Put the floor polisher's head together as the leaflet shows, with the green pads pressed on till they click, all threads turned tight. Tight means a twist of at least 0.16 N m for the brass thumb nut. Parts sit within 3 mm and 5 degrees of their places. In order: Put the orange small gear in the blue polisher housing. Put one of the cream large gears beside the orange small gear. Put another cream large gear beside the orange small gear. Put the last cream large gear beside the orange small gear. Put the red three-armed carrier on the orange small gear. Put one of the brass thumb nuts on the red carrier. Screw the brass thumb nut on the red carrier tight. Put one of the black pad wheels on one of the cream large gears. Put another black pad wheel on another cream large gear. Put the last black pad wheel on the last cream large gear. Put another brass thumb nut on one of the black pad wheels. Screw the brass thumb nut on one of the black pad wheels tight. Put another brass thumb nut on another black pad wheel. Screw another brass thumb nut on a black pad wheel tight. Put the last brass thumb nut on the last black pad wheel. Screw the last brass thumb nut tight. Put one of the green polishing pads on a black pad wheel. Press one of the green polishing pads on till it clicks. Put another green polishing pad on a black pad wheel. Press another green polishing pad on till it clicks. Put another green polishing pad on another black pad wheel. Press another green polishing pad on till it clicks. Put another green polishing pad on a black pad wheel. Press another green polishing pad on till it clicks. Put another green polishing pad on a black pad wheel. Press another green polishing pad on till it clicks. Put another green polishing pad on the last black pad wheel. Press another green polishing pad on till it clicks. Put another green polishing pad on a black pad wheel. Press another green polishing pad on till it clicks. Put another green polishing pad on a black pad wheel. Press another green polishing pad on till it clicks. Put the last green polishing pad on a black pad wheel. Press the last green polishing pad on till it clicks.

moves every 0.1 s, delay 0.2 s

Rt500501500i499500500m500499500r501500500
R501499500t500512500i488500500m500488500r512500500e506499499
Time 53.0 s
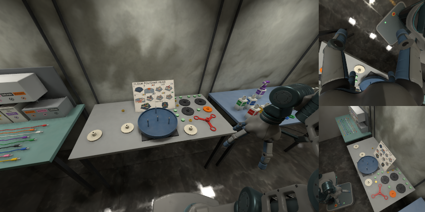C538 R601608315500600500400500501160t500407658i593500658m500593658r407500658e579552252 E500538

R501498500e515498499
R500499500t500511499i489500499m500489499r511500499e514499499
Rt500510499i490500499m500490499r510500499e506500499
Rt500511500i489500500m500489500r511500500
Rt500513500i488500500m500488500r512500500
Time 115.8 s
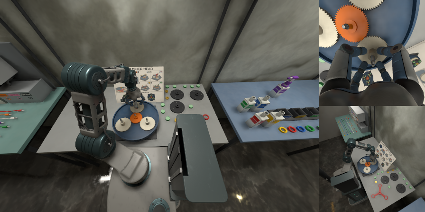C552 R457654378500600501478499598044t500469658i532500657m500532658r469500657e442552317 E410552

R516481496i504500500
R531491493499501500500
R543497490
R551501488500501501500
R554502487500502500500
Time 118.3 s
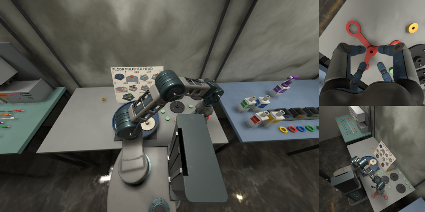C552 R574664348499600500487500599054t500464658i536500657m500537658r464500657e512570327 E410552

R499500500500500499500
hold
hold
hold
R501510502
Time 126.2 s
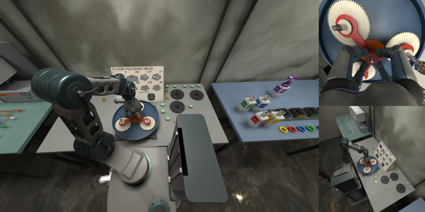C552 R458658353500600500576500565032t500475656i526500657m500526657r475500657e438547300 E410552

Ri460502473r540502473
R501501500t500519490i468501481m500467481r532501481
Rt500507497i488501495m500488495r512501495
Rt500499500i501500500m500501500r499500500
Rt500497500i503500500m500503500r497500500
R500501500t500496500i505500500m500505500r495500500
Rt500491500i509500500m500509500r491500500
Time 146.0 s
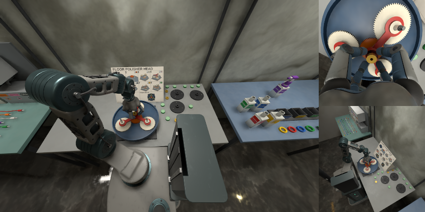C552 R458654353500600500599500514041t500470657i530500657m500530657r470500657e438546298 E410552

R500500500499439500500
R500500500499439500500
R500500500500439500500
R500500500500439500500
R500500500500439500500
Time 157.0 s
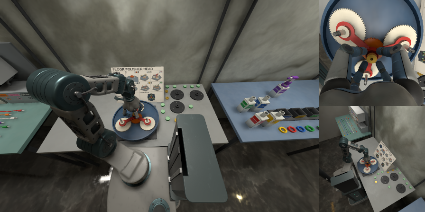C552 R458655353500600500573500568042t500470657i530500657m500531657r470500657e438546299 E410552

R500500500500442500500
R500500500500441500500
R500500500500441500500
R500500500500441500500
R500500500500442500500
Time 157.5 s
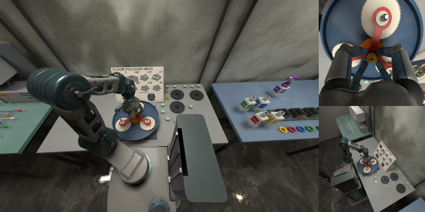C552 R458655353500600500475500597042t500470657i530500657m500530657r470500657e439546299 E410552

R500500500500442500500
R500499500500441500500
R500499500500441500500
R500500500500441500500
R500501500500441500500t500504500i495500500m500495500r505500500
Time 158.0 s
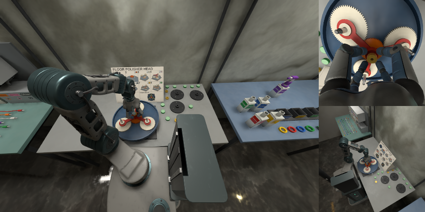C552 R458654353500600500403500523042t500470657i530500657m500530657r470500657e439546299 E410552

R500500500500442500500
R500499500501446500500i495500500m500495500r505500500
R500500500501465500500t500504500i495500500m500495500r505500500
R500500500500487500500t500504500i495500500m500495500r505500500
R500500500i495500500m500495500r505500500
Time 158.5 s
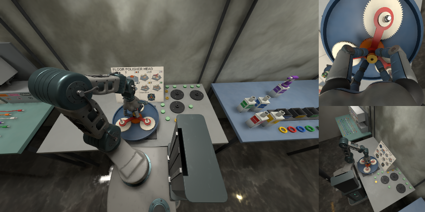C552 R458655353500600500424500435032t500474657i525500657m500525657r475500658e440546299 E410552

Rt500504501i500500499m500499500r501500500
R500500500500504500500t500502500i500500499
R500500500500525500500t500508496i485500493m500485493r515500493
R500500500500547500500t500516491i471500485m500471484r529500484
R500500500500558500500t500522487i463500477m500463476r537500476
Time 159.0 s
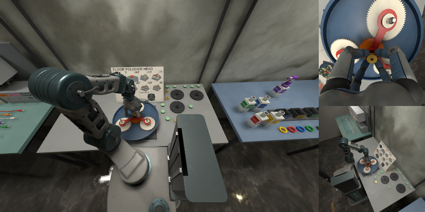C552 R458655353500600500416500445026t500478657i523500657m500523658r478500658e440546299 E410552

R500500500500560500500
R500499500500560500500
R500499500500560500500
R500499500499560500500
R500499500499560500500
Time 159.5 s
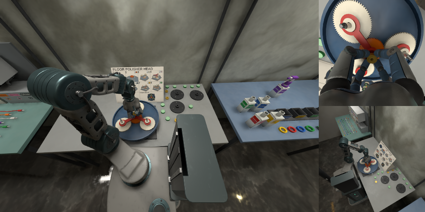C552 R458655353500600501413500549023t500479656i521500657m500521657r479500657e439546299 E410552

R500499500500560500500
R500499500500560500500
R500499500500560500500
R500499500499560500500
R500499500499560500500
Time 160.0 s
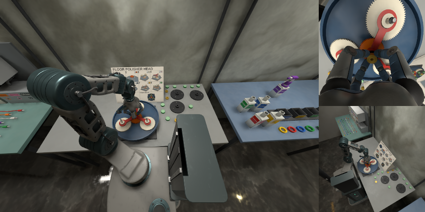C552 R458655353500600500504500600023t500479656i521500657m500521657r479500657e438546299 E410552

R500499500500560500500
R500499500500560500500
R500499500500560500500
R500499500500560500500
R500499500500560500500
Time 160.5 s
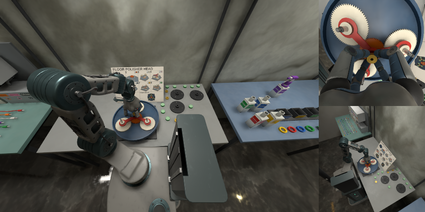C552 R458655353500600500591500541023t500479656i521500657m500521657r479500657e438546299 E410552

R500499500500560500500
R500499500500560500500
R500499500500560500500
R500499500500557500500
R500499500500537500500
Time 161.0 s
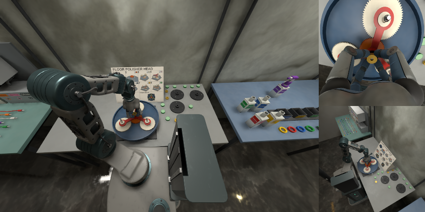C552 R458655353500600500579500438023t500479656i521500657m500521657r479500657e438547299 E410552

Ri466501478
hold
hold
hold
hold
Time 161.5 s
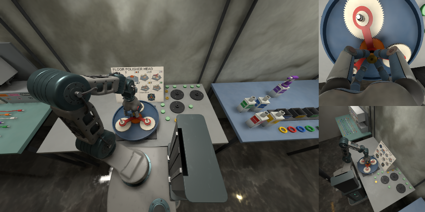C552 R458655353500600500556500417022t500480656i521500657m500521657r479500657e438547299 E410552

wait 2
R500498500t500510495i482500491m500481490r520500490
Rt500501500i499500500m500501500r499500500
Rt500498500i502500500m500502500r498500500
Rt500496500i504500500m500504500r496500500
R500500499500502500500t500491500i508500499m500508499r491500499
Rt500490500i509500499m500508499r491500499
R500500500t500494501i506500500m500506500r494500500
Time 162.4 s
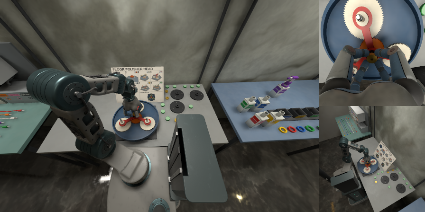C552 R458654353500600500555500416033t500474656i525500657m500526657r474500658e438547299 E410552

hold
R500495500t500499501i502500501r499500501
R500486500m500501500r499500500
R505481503
R513482509
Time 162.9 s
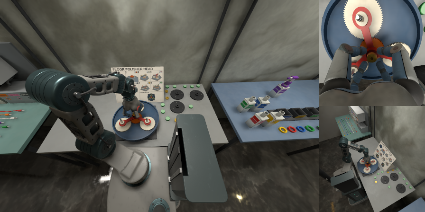C552 R458652353500600500554500416045t500468657i532500657m500532657r468500658e437546297 E410552

R524487517
R534493524
R539500527
R538508527
R530512522
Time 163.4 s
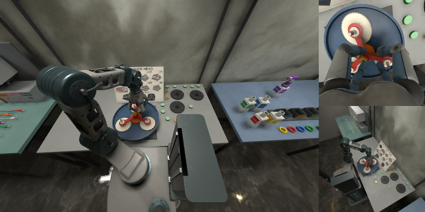C552 R472646362500600499554500416046t500467658i532500658m500532657r467500657e443547306 E410552

R521513515
R512510508
R505505503
hold
hold
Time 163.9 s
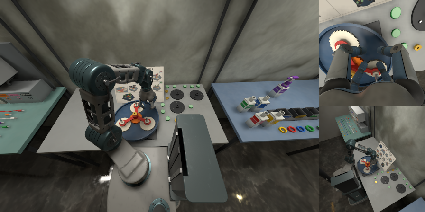C552 R482652369500600499554500416046t500467658i532500658m500532657r467500657e451550316 E410552

B499500500
B492500501
B479500502
B465500503
B454500503
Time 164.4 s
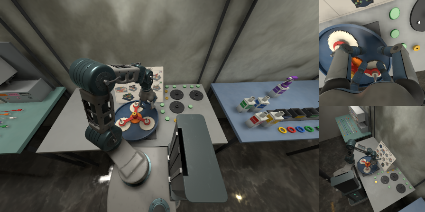C552 R482652369500600500554500416046t500467658i532500658m500532657r467500657e452550316 E410552

B446500504
B443500505
B443500505
B448500504
B457500503
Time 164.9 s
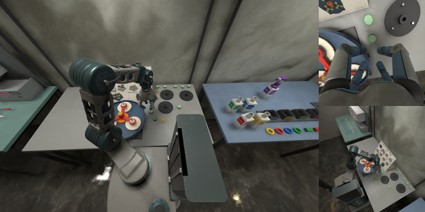C552 R482651369500600500554500416046t500467658i532500658m500532657r467500657e451550316 E410552

B469500502
B483500501
hold
hold
hold
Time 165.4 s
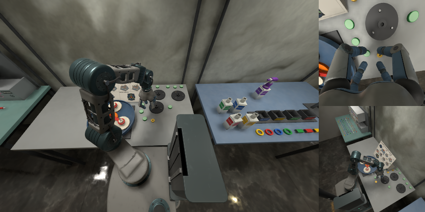C552 R482651369500600500554500416046t500467658i532500658m500532657r467500657e451550316 E410552

hold
R505495506500495500500 B500500500
R510490513500490500500
R518493522500486500500
R524500528500483500500
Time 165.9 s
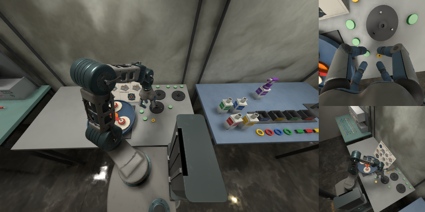C552 R484649372500600500560500420046t500467658i532500658m500532657r467500657e452550317 E410552

R525509530500481500500
R523518528501481500500
R516528521501481500500
R510533513501482500500
R504530506501486500500
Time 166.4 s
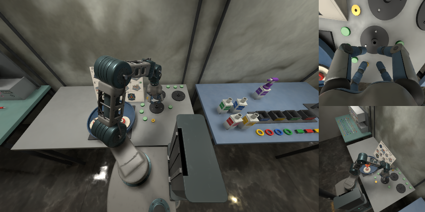C552 R495656386500600499583500445046t500467658i533500658m500532657r467500657e463556332 E410552

R501523501501490500500
R500513499500494500500
hold
hold
hold
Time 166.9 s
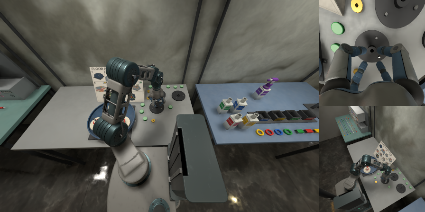C552 R497666387500600499591500459046t500467658i533500658m500532657r467500657e467560337 E410552

hold
R499509502
R499518503
R500521503
R500519501501500500500
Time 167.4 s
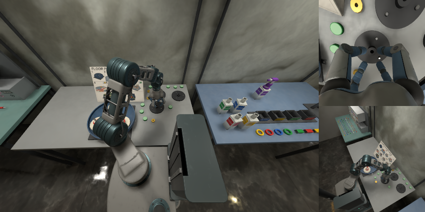C552 R496670388500600499591500459046t500467658i533500658m500532657r467500657e467561339 E410552

R500514500
R500509500
R500504500
hold
hold
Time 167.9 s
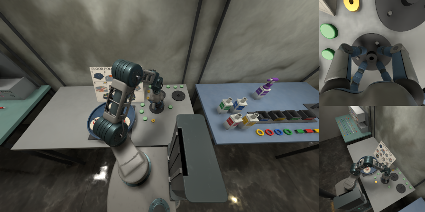C552 R496677388500600500591500459046t500467658i533500658m500532657r467500657e469564341 E410552

Rt500505500i494500500m500496500r505500500
hold
Rt500505500m500496500r505500500
Rt500505500i494500500m500496500r505500500
Rt500505500i494500500m500496500r505500500
Rt500505500i494500500m500496500r505500500
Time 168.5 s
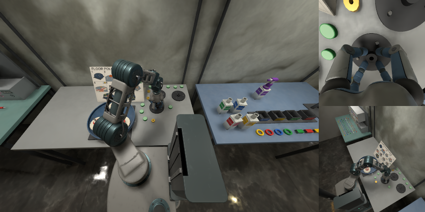C552 R496676388500600500591500459037t500473658i527500658m500528657r472500657e469564341 E410552

Rt500500499i494500500m500496500r505500500
Rt500499499i499500499m500496500r500500499
Ri500500499m500495500r500500499
Rt500506498i490500495m500494497r509500496
Rt500515494i476500488m500480490r524500489
Rt500523488i464500479m500469480r535500480
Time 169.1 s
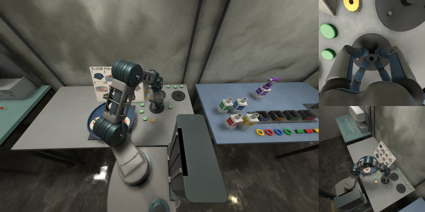C552 R497676388500600500591500459029t500475657i524500658m500523658r475500658e469564341 E410552

Rt500524487i462500476m500466478r537500477
Ri463500476
hold
hold
R499489499
R497477498
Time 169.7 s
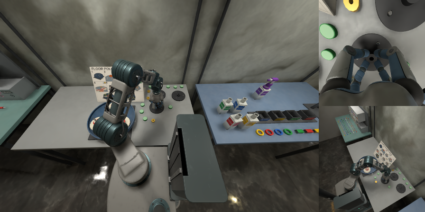C552 R496677388500600500591500459025t500478656i521500657m500521657r477500657e469564341 E410552

R491466493
R483459487
R474458481
R467462475
R462469471
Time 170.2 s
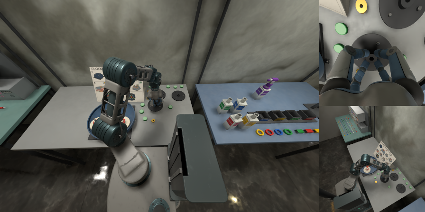C552 R491661384500600501591500459025t500478656i521500657m500521657r477500657e460555330 E410552

R459475469499500500500
R457480468
R456483467
R456485466
R455487466
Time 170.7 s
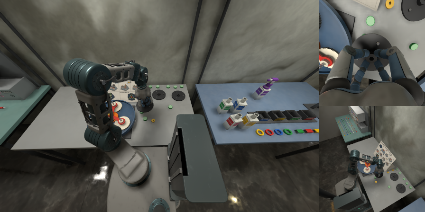C552 R470647369500600501591500459025t500478656i521500657m500521657r477500657e443547308 E410552

R455488466
R456489467
R458491468
R461494471
R470499478
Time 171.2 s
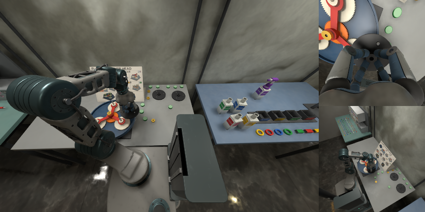C552 R446641351500600501591500459025t500478656i521500657m500521657r477500657e433546284 E410552

R480502485
R491503493
hold
R500500500
hold
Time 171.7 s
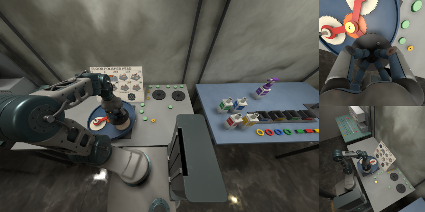C552 R435641343500600500591500459025t500478656i521500657m500521657r477500657e431546277 E410552

R500499500i463501476m500468479r536501477
Ri463501476r536501477
Ri463501476r536501477
Ri463501476r536501477
Ri463501476r536501477
Ri463502476r536502477
R500500500500499500500i463502476r536502477
R500501500500496500500i463502476r536502477
R500502501500493500500i463502476r536502477
R500504501i463502476r536502477
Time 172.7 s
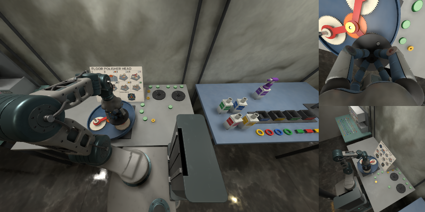C552 R435641343500600500592500460025t500478656i521500657m500521657r477500657e431546277 E410552

R500507500i463502476r536502477
R500510499i463502476r536502477
R500514500i463502476r536502477
R500519500i463502476r536502477
R500522500i463502476r536502477
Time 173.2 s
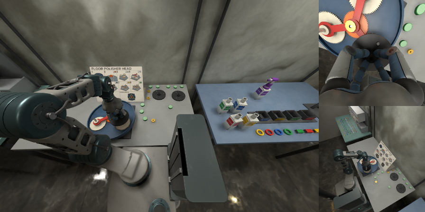C552 R435645343500600500594500465025t500478656i521500657m500521656r477500657e431546280 E410552

R500518500i463502476r536502477
R500512499i463502476r536502477
R500505500i463502476r536502477
Ri463502476r536502477
Ri463502476m500468480r536502477
